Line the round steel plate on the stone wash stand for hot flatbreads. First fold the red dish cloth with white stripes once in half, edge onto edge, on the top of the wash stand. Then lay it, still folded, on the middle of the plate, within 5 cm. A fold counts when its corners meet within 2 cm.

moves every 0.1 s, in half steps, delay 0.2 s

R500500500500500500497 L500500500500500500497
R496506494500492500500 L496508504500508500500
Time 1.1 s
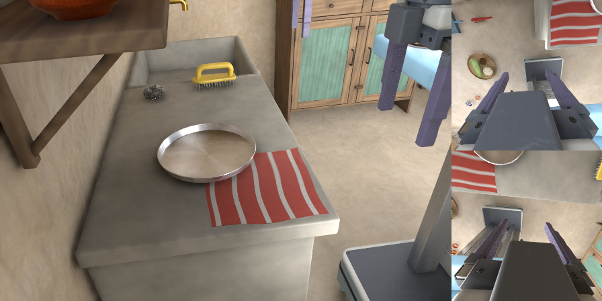C534 R538565475500600500488500599080e596460456 L547559345500600500488500599080e610460358

R489518485500482500492 L487520511500520500494
R479534471500466500500 L479538521500536500500
R470548461500450500494 L471554531500550500494
R466556450500440500500 L466566536500560500500
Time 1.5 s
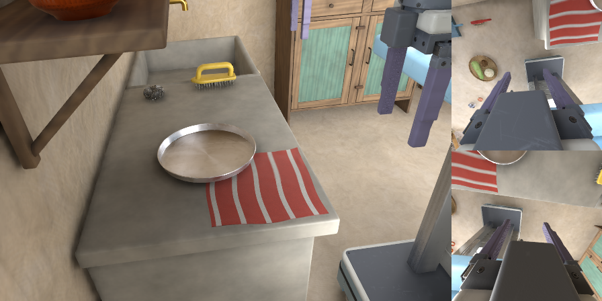C534 R536567473500600500479500598071e594461456 L546562347500600500498500600071e608460358

R465560446500436500494 L464570540500566500494
R467562444500436500500 L466570544500566500500
R469562442500436500494 L466570544500566500494
R473562441498434502500 L468570549502566502500
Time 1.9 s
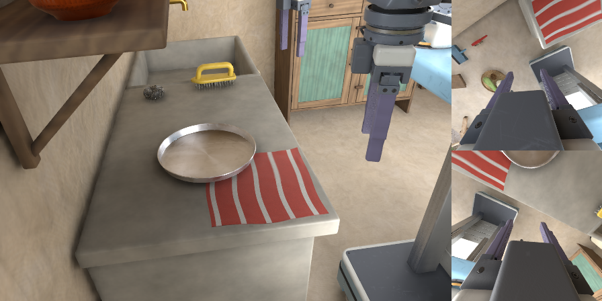C534 R531577464500600501446500584059e583463456 L540573354501600500534500594059e596463358

R475562437498434502494 L468570549502568502494
R477560431498436502500 L469570555502568502500
R478560423500436500494 L467570562500566500494
R478560417500436500500 L467570568500566500500
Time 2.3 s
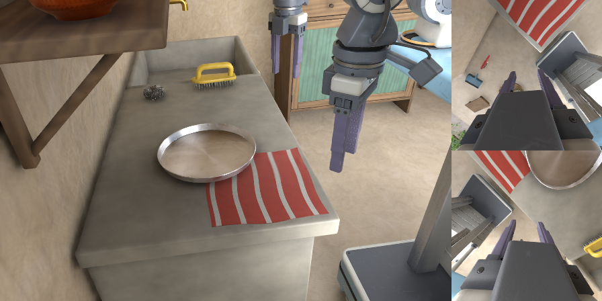C534 R526588453500600500418500557047e573467453 L534585362500600500568500573047e584467361

R480560415500434500494 L469570571500566500494
R482562419498434500500 L471570565500566502500
R485562429498436500497 L477572557502566502497
R492564448498444502500 L486572541502560500500
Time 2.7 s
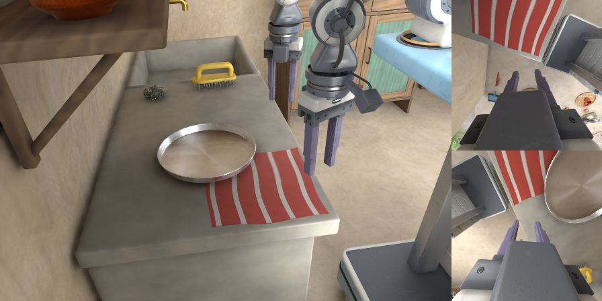C534 R522598439500600501402500522035e562473445 L529597374500600499591500542035e572475367

R500564468500454502500 L495570526502548500500
R515566487500468502500 L511570515500532500500
R532570498 L532570510
R544564504 L544564506
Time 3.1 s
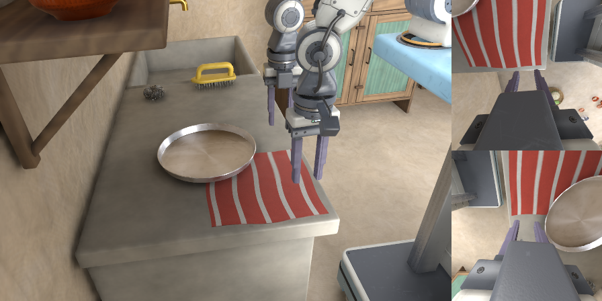C534 R522609432500600500400500493032e555480440 L527609379500600500599500512032e563482372

R544552504 L544552504
R532534504 L532534502
R520518501 L520518501
hold
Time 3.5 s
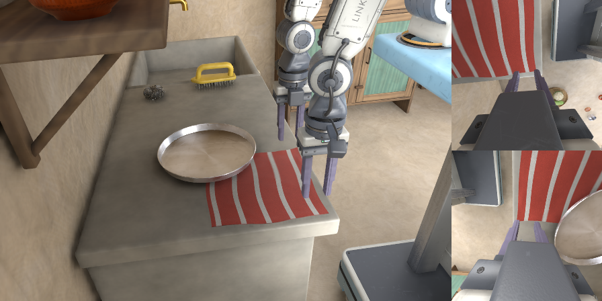C534 R529619433500600500400500490032e550485438 L534619380500600500600500510032e559487374

hold
R500500500
hold
R500502500 L500504500
R500516502500500498500 L500516498
R500530502 L500530496
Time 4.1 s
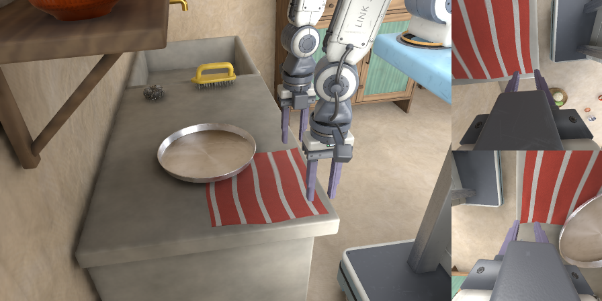C534 R530620433499600500400499490032e549486437 L535620380500600500599500510032e559487375

R500540502 L500540494
R500540500 L498540494
R500530500 L500530496
R500518500 L500518498
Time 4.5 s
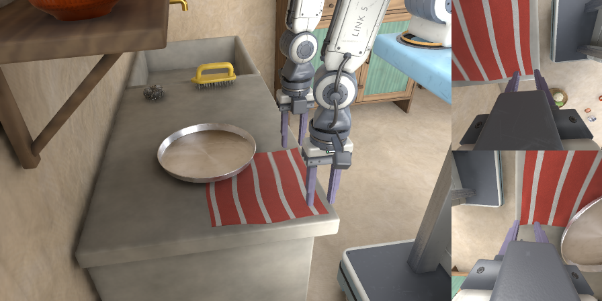C534 R530625433500600500400500490032e545490437 L535625379500600500599500510032e555492375

R500508500 L500510500
R500506500 L500508500
L500508500500502500500
R500504500
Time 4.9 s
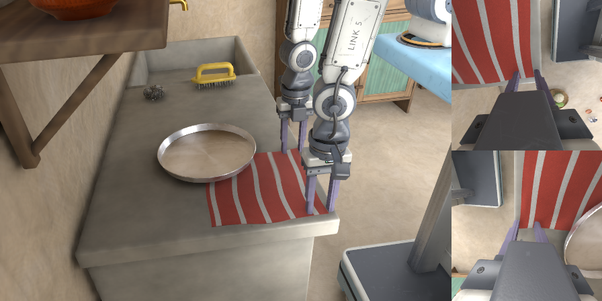C534 R530628433500600500400500490032e544492436 L535628379500600500599500510032e554493375

hold
hold
R500504500500500498494 L500506500500500500494
hold
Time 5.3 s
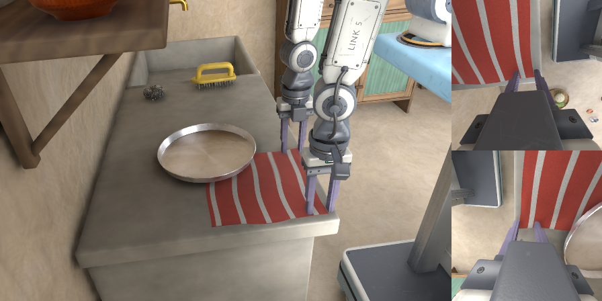C534 R530628433500600500400500490032e544492436 L535628379500600500600500509032e554493375

R502504500500500500494 L502504500500500500494
L502504500
R504502500500500498494 L502504500500500498494
R502504500500500498500
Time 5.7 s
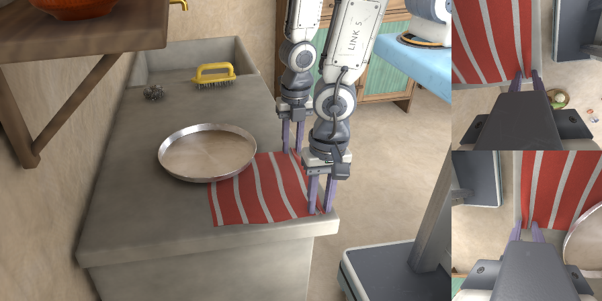C534 R530628433500600500400500490022e544492436 L535628379499600500600501509022e554493375

R500504500500500498494 L502506500500500498494
hold
R502504502500500500497 L502504500500500500497
hold
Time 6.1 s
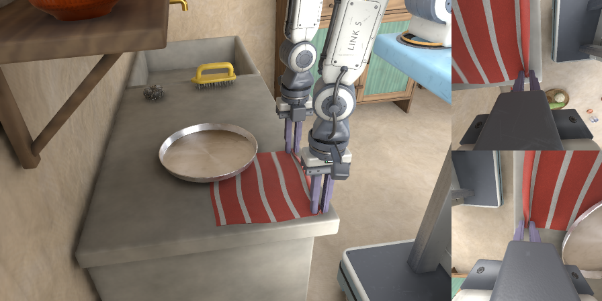C534 R530628433500600500400500490010e544492436 L535628379500600500600500509010e554493375

R502504500500500500497 L502506500500500500497
R502504500
L502504500
hold
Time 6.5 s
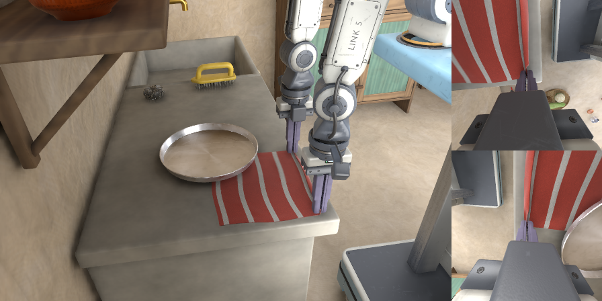C534 R530628433500600500400500490002e544492436 L535628379499600500600501509003e554493375

L502504500500500498497
R502504500500500498504
hold
L502504500500500500504
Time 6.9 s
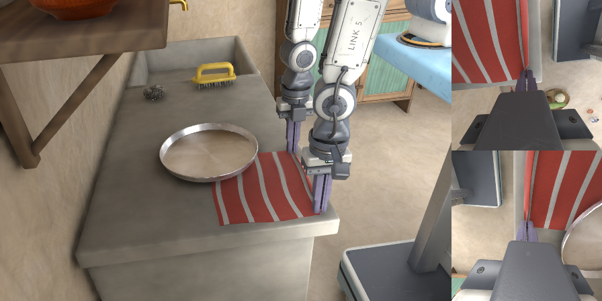C534 R530628433500600500401500490002e544492436 L535628379500600500600500509002e554493375

hold
hold
R502502500 L500502500
R498490500 L498492500
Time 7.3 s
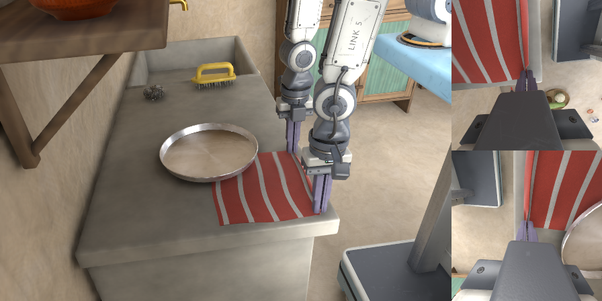C534 R530628433500600500400500490002e544492437 L535628379499600500600501509003e554493375

R494476500 L492478500
R484456497500502500500 L484458499502498498500
R474442497 L472440499
R458432496 L460432496
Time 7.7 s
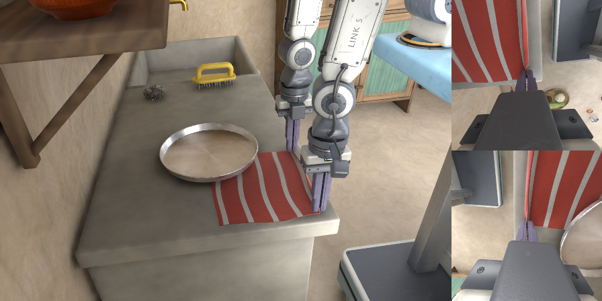C534 R529625433500600500400500490002e546490437 L534625379500600500600500510003e555491374

R448428496 L448428496
R438428493 L440428493
R440428493 L440428493
R456428496 L456428496
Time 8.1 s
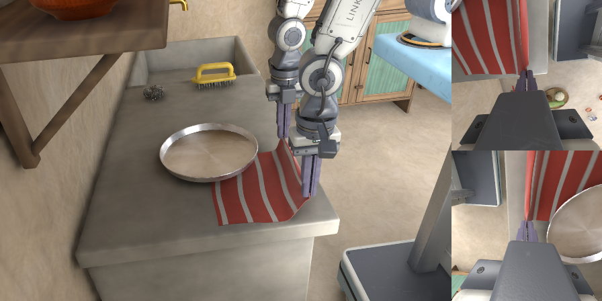C534 R521613432500600500400500491002e552483439 L526613378500600501599500510003e560485371

R476426499 L476426497
R492424500 L492424500
R500420500 L500420500
R502420500 L502420500
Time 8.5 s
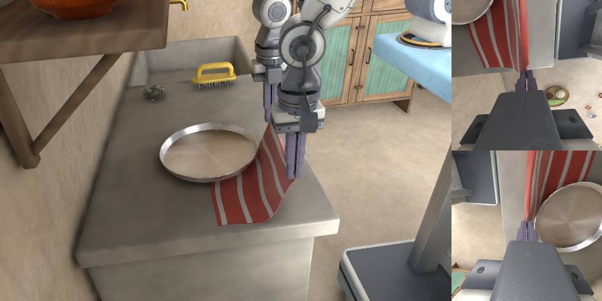C534 R515600432500600500400500491002e558478441 L520600378500600501599500510003e566480369

R504420500 L504420500
R506424500 L506424500
R508430500 L506430500
R508438500 L508438500
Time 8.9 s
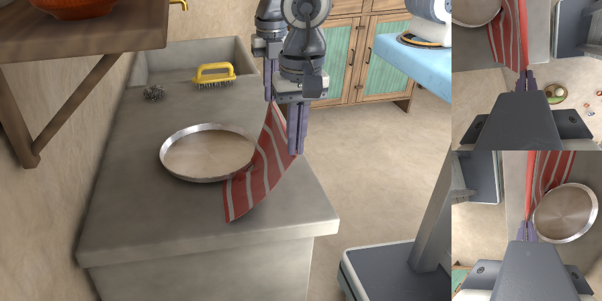C534 R515587432500600500400500491002e566471443 L521587378500600501599500510003e574473368

R510446500 L510446500
R518454501 L518454501
R532462502 L532462502
R552468502 L552468500
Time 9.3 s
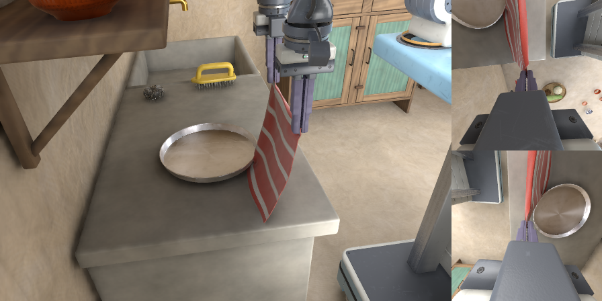C534 R517577432500600500400500491002e573467444 L522577378500600501599500510003e580469367

R570470501 L572472501
R590474500 L590474500
R600478501 L600478501
R594486500 L592486500
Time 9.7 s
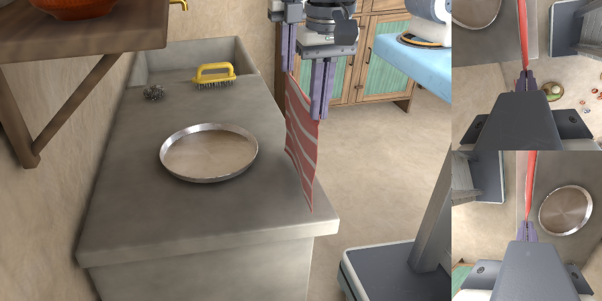C534 R528571432500600500400500491002e584463446 L533572378500600501599500510003e591464366

R576492502 L574492502
R546498500 L544496502
L522498501
R506500500
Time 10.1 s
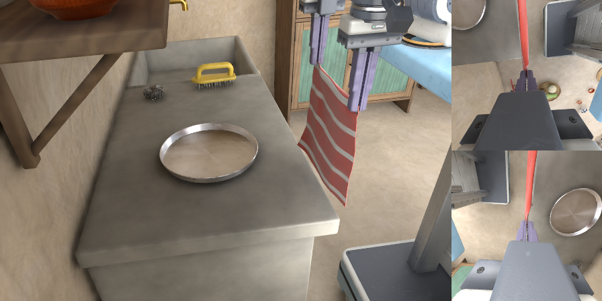C534 R541570432500600500400500491002e597460449 L546570378500600501599500510003e603461364

hold
L500500500
hold
hold
